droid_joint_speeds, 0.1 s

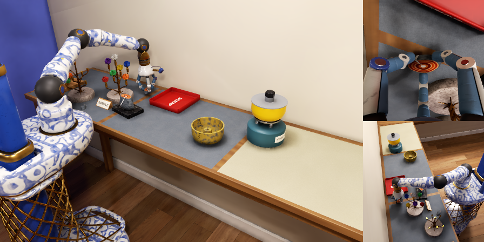R joints -27 67 -62 75 61 69 158, 642 -51 889, 6 -1 -100, -96 28 -6, 38, tips 0 -26 146, 23 12 146, -26 15 146. Torso joints 548. Base. Camera -695 -1073 1631, 74 45 -50, 50 -86 -3

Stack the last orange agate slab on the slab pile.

[-0.34, -0.71, 0.00, 1.20, 0.30, -0.99, -1.55, 0.83, 0.000, 0.000, 0.000, 0.000, 0.000, 0.000, 0.000, 0.000, 0.000, 0.000, 0.000, 0.000, 0.00]
